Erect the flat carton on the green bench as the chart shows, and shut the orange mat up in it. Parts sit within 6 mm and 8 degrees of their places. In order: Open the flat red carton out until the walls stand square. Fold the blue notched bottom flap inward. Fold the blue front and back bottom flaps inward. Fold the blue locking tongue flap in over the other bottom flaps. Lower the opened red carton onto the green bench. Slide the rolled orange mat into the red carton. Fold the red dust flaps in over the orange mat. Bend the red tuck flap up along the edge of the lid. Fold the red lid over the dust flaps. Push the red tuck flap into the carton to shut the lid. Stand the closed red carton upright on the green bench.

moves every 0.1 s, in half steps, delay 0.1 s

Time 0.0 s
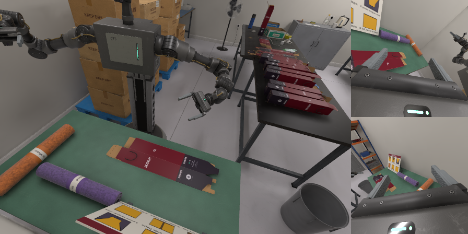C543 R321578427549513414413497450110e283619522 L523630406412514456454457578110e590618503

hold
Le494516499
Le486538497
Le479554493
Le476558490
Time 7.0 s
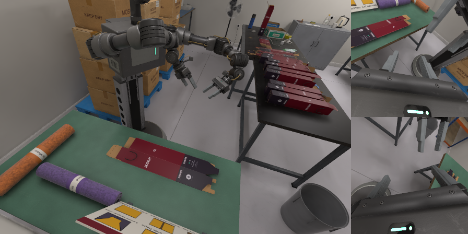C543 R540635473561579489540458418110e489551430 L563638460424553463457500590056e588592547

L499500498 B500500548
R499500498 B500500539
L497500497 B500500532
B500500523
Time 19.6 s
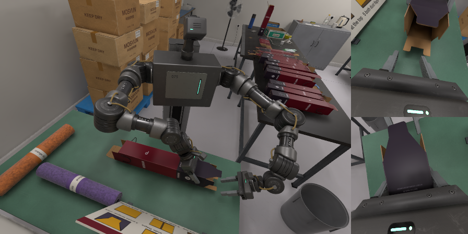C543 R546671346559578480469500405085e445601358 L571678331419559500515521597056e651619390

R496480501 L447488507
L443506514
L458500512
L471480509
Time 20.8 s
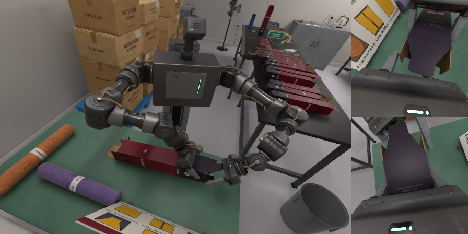C543 R545668346561576480469500405085e442601359 L552668335420559494511524596056e649618388

hold
hold
L502504515500500500472
L505508528500500500468
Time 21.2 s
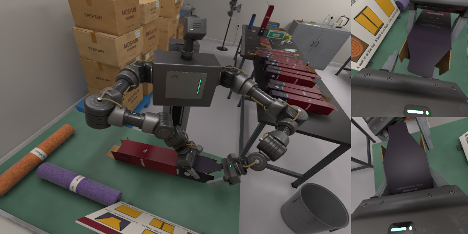C543 R545668346561576480469500405085e442601359 L552668336420559495511524596056e649618389

L506506526
hold
hold
L502498499502500500540
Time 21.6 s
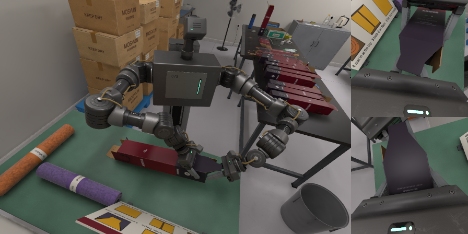C543 R545668346561576480469500405085e442601359 L553669340420559494511524596024e651619390

L529492491503502503540
L555486487509506506540
L553482493521516516540
L530482505533524525540
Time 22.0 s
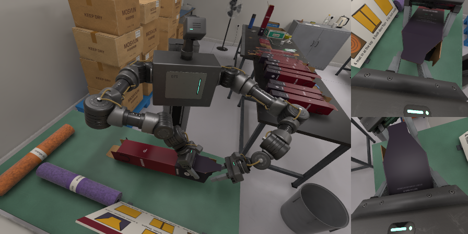C543 R545668346561576480469500405085e442601359 L560667338418557499513520597054e653617391

L514482512538530530537
L511480513538528530529
L508484510524518520500
L503492505510508509500
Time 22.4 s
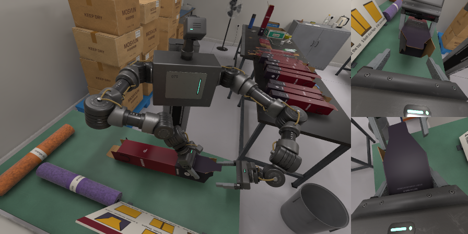C543 R545668346561576480469500405085e442601359 L563663340411537527529501596104e645618385

hold
L495500503
L480504507
L462508513500500500460
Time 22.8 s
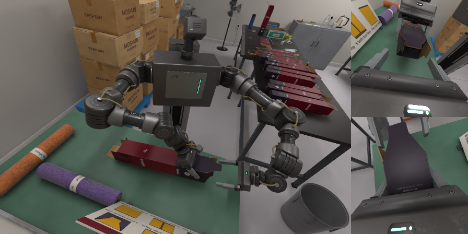C543 R545668346561576480469500405085e442601359 L563663340411534529531499595104e644618385

L457508514500500500460
L464506511500500500460
L478502507500500500460
L491502504500498500460
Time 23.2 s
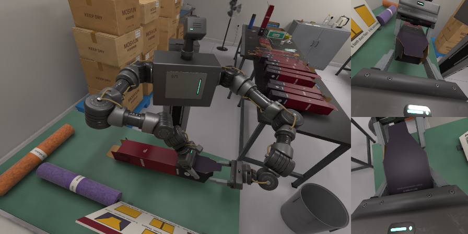C543 R545668346561576480469500405085e442601359 L555664343411534529531499595065e643621384

L500500502500498500460
L502500500500500500470
hold
hold
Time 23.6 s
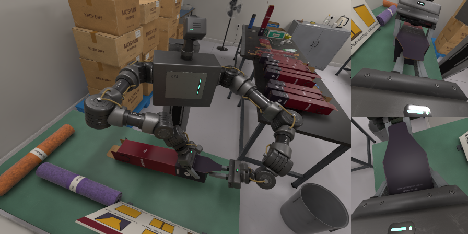C543 R545668346561576480469500405085e442601359 L555665343411534529531499595016e643622384

hold
L498500501
L484502506
L470504511
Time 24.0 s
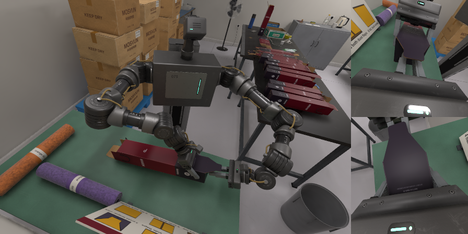C543 R545668346561576480469500405085e442601359 L554665343411534529531499595016e643622384

L462506513
L462506511
L475506508
L495502503502500500504
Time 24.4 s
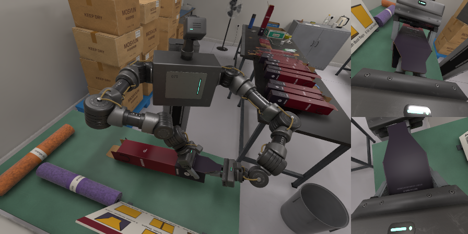C543 R545668346561576480469500405085e442601359 L548666345411534529531499595016e641625384

L531494491509498498500
L563488481524496496500
L569484480556490492500
L552488489585484489500
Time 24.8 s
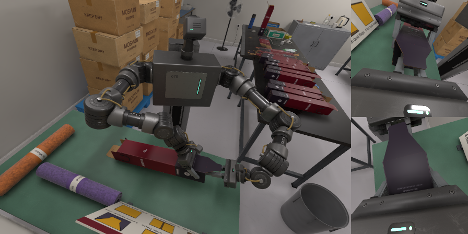C543 R545668346561576480469500405085e442601359 L557664343411531532527482594020e641622383

L540490489602482487500
L538490489609482486500
L536488489609482486500
L536488489607480484500e464506480
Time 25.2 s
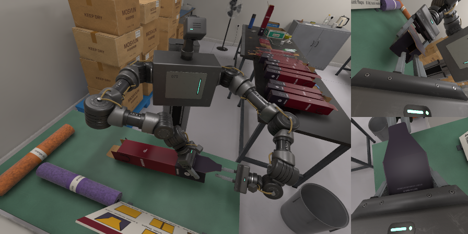C543 R545668346561576480469500405085e442601359 L565662340408514537512421560020e635623379

L536490487605482483500e470506486
Re502490500 L533484486600482488500e492514498
L517462492568490501500e517516513
L498444501532496512500e528518520
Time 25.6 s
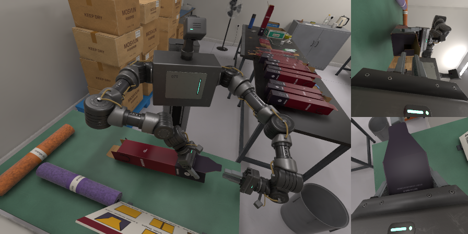C543 R545669346561576480469500405085e442600359 L571658338405498530502400500020e633625379

L482456508509500515500e525524517
L466486512e514538516
L449510516e506556518
L437518521e501566519
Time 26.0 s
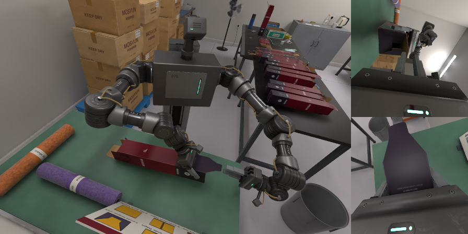C543 R545668346561576480469500405085e442600359 L566653339405491530508400496020e636632382

L437520521e498564522
L448520518e494550515
L471524509e492528506
L491526504e494512500
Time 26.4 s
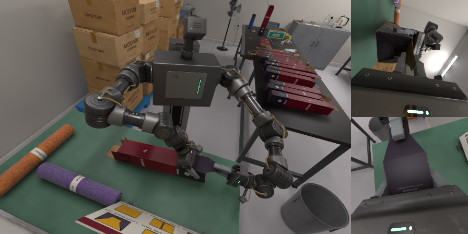C543 R545668346561576480469500405085e442600359 L554658343405491531508400497020e635642385

L502518500e499502498
Le499502496
hold
hold
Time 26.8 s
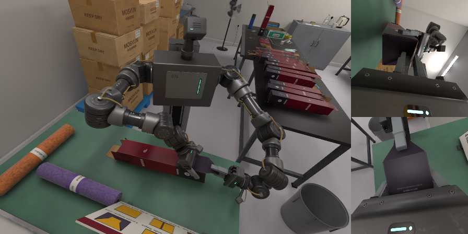C543 R545668346561576480469500405085e442600359 L554660343405491530509400497020e634642385

hold
L500500500
L502502499499500498511
L518516494495500486500
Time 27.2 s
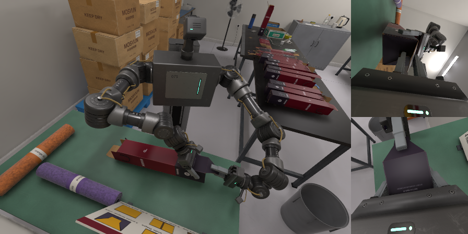C543 R545668346561576480469500405085e442600359 L554660343405491530508400497020e634642385

L534532488490500473507
L534540490489500464500
L516540496488500460500
L493530504489502462500
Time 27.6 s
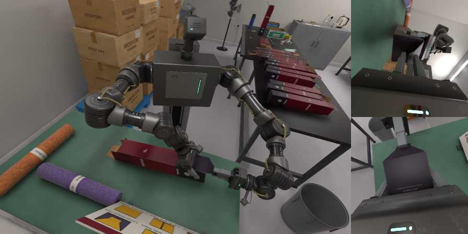C543 R545668346561576480469500405085e442600359 L560666341405510530490401503024e637634383

L478518507489502464494
L469504509489500468500
L466494510492498475500
L468492511494500484500
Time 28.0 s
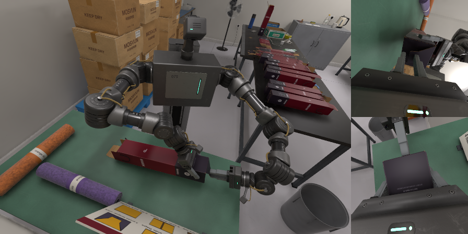C543 R545668346561576480469500405085e442600359 L554669343411536529466407511021e638632383

L475496510497500489500
L482498506
hold
hold
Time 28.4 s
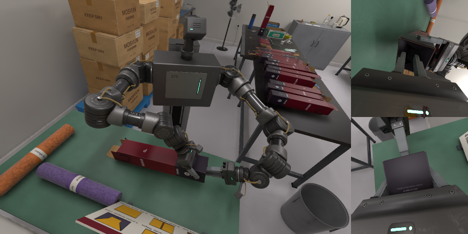C543 R545668346561576480469500405085e442600359 L551668344413541528461409512021e638632383

hold
L524494494
R500504500501500502500 L547490485
R504522499502500509500 L563486479
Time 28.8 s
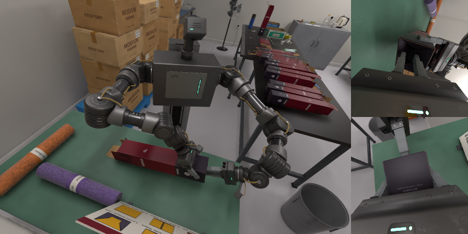C543 R545668346561576480469500405085e443600359 L554668343413541528461409512022e639629383

R511544499505498514500 L561488480496504501540e508448494
R513558497506498516500 L549486486470520505540e501436490
R509562496506500518500 L533486492442536508540e497430487
R507560498504502517500 L522484495425546510540
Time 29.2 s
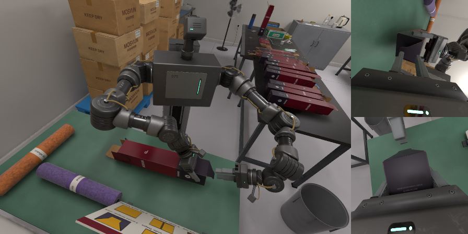C543 R547677345555582483470501405085e451603358 L565665340414542530465410526045e639618381

R506556500504500516519 L522484495423548511540
R504536501 L524484494423550511540
R498506501501500504500 L524486494423548511533
R469456509 L522486493423548511500
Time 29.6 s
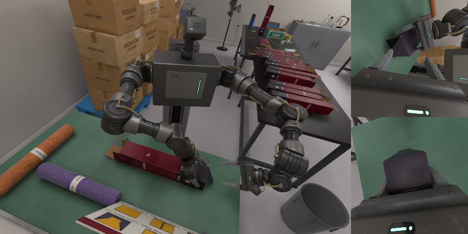C543 R548686345548586485470500405102e457605357 L569662339421553532489437577098e639605381

R441414514500502500496 L522486493423548511500
R416400499499508498500 L520484493423548511500
R401414475499516498500 L517484492427544510500
R393446444499526496500 L495494495453524505500
